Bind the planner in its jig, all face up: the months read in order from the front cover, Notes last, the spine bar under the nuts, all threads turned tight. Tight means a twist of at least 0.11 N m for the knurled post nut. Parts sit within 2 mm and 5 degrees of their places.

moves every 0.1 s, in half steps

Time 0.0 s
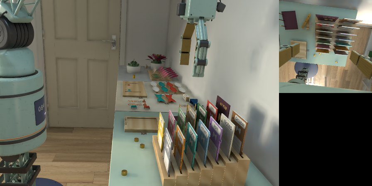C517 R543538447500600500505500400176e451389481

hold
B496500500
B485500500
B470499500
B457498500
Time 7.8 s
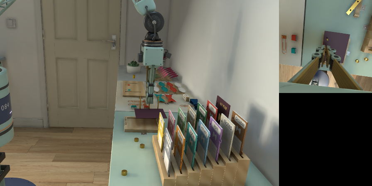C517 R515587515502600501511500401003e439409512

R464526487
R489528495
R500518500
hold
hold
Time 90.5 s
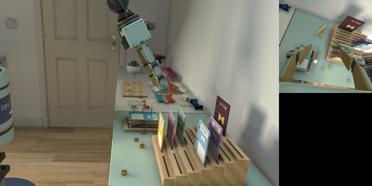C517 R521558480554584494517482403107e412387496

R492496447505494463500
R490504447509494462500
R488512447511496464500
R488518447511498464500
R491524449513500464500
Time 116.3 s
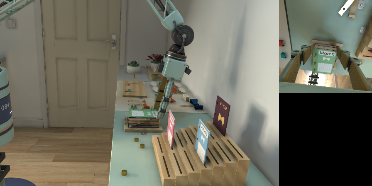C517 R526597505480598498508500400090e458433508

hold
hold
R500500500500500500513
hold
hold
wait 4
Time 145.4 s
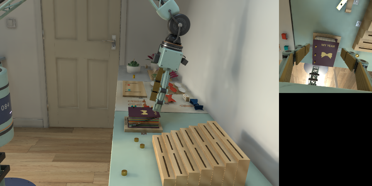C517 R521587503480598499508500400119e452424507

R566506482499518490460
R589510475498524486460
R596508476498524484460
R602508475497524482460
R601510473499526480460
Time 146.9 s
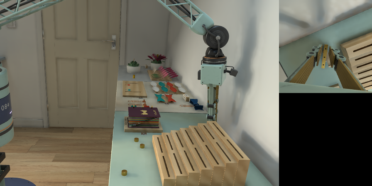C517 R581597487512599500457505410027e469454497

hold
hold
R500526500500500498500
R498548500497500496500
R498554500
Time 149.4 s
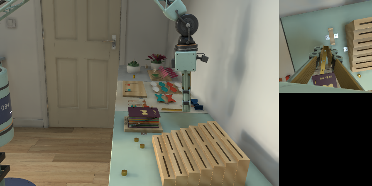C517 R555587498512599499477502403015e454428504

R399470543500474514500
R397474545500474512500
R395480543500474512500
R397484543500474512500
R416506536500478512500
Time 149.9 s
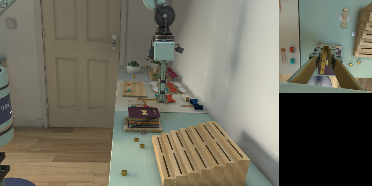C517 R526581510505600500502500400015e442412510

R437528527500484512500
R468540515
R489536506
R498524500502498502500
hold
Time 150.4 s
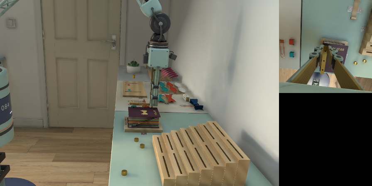C517 R520588513500600500508500400015e443414512

hold
hold
R500510500
R500518500
R500522500
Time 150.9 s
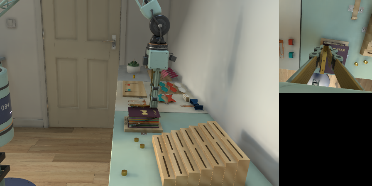C517 R520591513501600500508500400015e444415512

R500516500
R500508500
R500504500
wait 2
R500500500500500500510
R500500500500500500509
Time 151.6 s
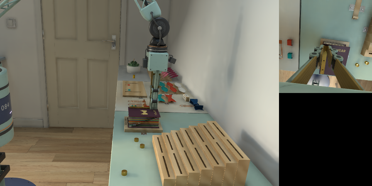C517 R520592513501600500508500400015e445416512

hold
hold
hold
hold
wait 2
R500462500500500500506
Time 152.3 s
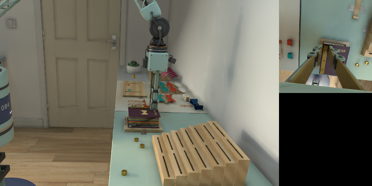C517 R520592513501600500508500400024e445416512

R500426498
R494398489500502500500
R490410471500506502500
R479450440500512502500
R469498411501516504500
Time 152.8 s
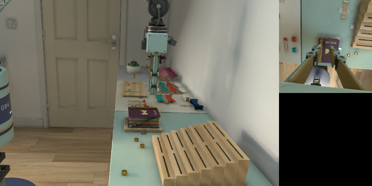C517 R517573504501600500502500400030e434404508

R465534398501518504500
R465540398498518502500
R463540400498518502500
R466544402498518500500
R466550406498518500500
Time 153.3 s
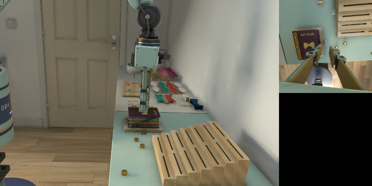C517 R508584478500600501486501401030e435406492

R468554416496516501500
R477562437496512501500
R484570458498508500500
R493560479
R497544490496502501500
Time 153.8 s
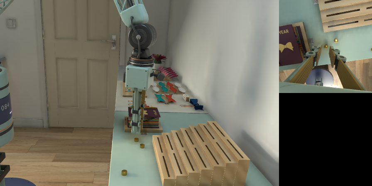C517 R503600465500600502478501403030e441415480

R500520500
R500508500
hold
hold
R500522500
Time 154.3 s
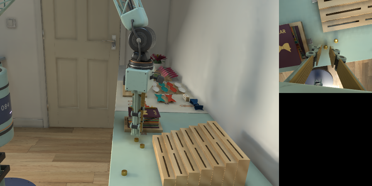C517 R503602465500600500477500403030e442417481

R500542498
R500544498
R500526498
hold
R500504500
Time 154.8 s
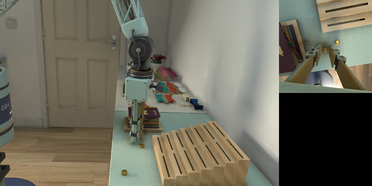C517 R503610465499600500477500403030e447422479

hold
hold
R500500500500500500470
R500500500
hold
hold
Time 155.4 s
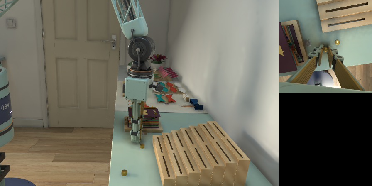C517 R503609465500600500477500403017e447422479

hold
hold
R500494500
R500464502
R499432508
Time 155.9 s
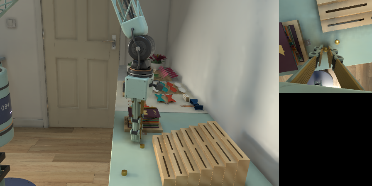C517 R503607465500600500477500403017e445420480

R496410529500498500500
R495412549500494500500
R490426574500492502500
R490442588500490502500
R488458601502488502500
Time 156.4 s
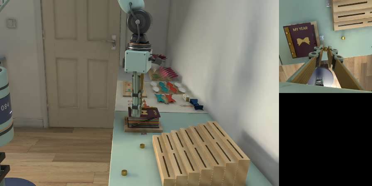C517 R501586479501600499482499402017e433405492

R487466605502488502500
R489476607502488502500
R487486607503488504500
R489508591505488503500
R492528570504490501500
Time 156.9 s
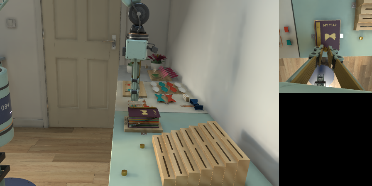C517 R498581506500600498493498400017e430400509

R497540539
R500536514
R500522500
hold
hold
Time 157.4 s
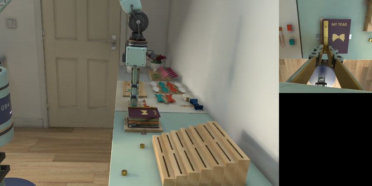C517 R498588511500600500495500400017e434404511

R500502500
R500504500500502500500
R500506500500516500500
R500506500500530500500
R500506500500538500500
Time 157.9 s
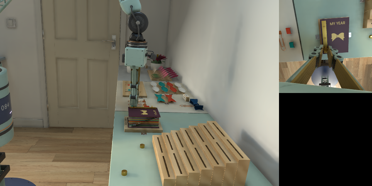C517 R498589511500600500484500401017e435404511

R500506500500536500500
R500508500500524500500
R500510500500514500500
R500512502500536500500
R500506502500564500500
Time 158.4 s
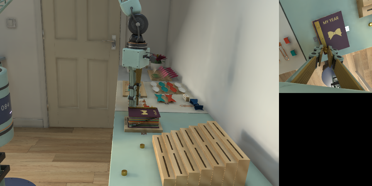C517 R498590511500600500457500409017e436405511

R500500500500580500500
R500500500500584500500
R500500500500584500500
R502500500500584500500
R502500500500584500500
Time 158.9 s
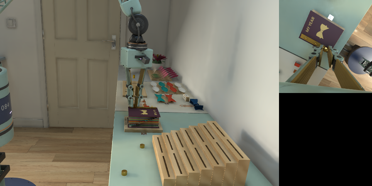C517 R498590511500600500407500463017e436405511

R502500500500584500500
R500500500500584500500
R500500500500584500500
R500500500500584500500
R500500500500584500500
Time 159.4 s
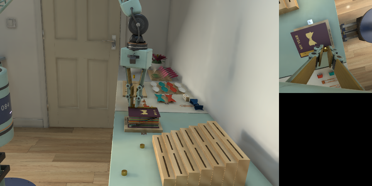C517 R498590511500600500405500532017e436406511

R500500500500584500500
R500500500500584500500
R502500500500584500500
R502500500500584500500
R500500500500572500500
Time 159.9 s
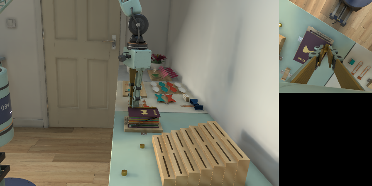C517 R498591511500600500462500592017e436406511

R500500500500542500500
R500500500500514500500
hold
hold
R500500500500500500510
R500500500500500500508
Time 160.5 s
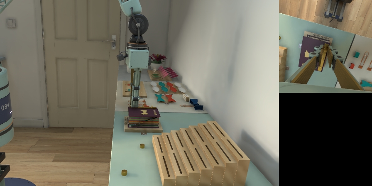C517 R498591511500600500480500598017e436406511

hold
hold
R500500500500490500500
R500500500500458500500
R500500500500430500500
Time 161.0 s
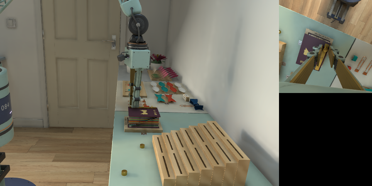C517 R498591511500600500461500592025e436406511

R500500502500418500500
R500500502500418500500
R500500500500416500500
R500500500500416500500
R500500500500418500500
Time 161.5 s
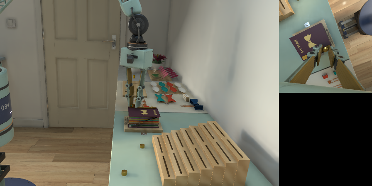C517 R498590511500600500408500539025e436406511

R500500500500418500500
R500500500500418500500
R500500500500416500500
R500500500500416500500
R498500500500418500500
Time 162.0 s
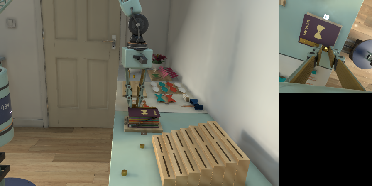C517 R498590511500600500407500464025e436406511

R498500500500418500500
R500500500500418500500
R500500498500418500500
R500500498500418500500
R500500500500416500500
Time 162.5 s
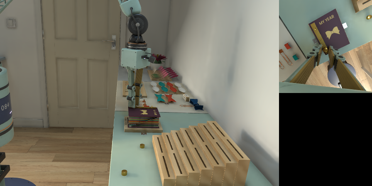C517 R498590511500600500457500410025e436405511

R500500500500416500500
R500500500500418500500
R500500500500418500500
R500500500500418500500
R500500500500418500500
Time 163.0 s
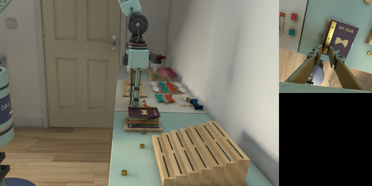C517 R498590511500600500524500403025e436405511

R500500500500418500500
R500500500500416500500
R500500500500416500500
R500500500500416500500
R500500500500418500500
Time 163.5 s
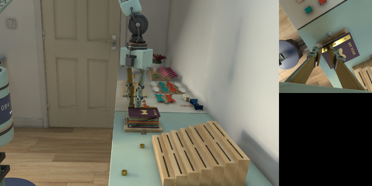C517 R498590511500600500589500454025e436405511

R500500500500418500500
R502500500500418500500
R502500500500418500500
R500500500500416500500
R498500500500416500500
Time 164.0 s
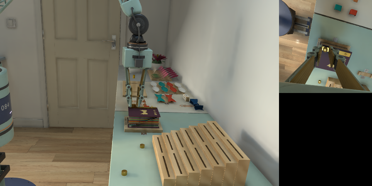C517 R498590511500600500596500528025e436406511

R500500500500418500500
R500500500500418500500
R500500500500418500500
R500500500500416500500
R500500500500416500500
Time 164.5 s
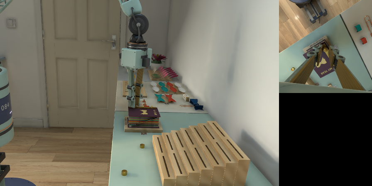C517 R498590511500600500550500587025e436406511

R500500500500420500500
R500500500500446500500
R500500500500476500500
hold
hold
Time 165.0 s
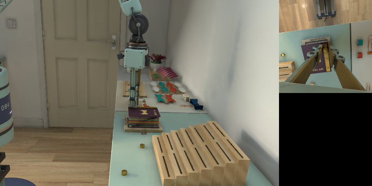C517 R498590511500600500519500598025e436406511

R500500500500502500475
hold
hold
hold
R500500500500502500500
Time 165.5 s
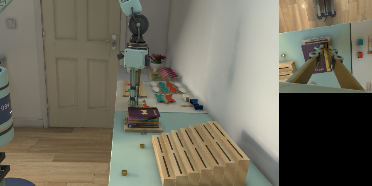C517 R498590511500600500520500598016e436406511

R500500500500528500500
R500500500500560500500
R500500500500578500500
R500500500500582500500
R500500500500584500500
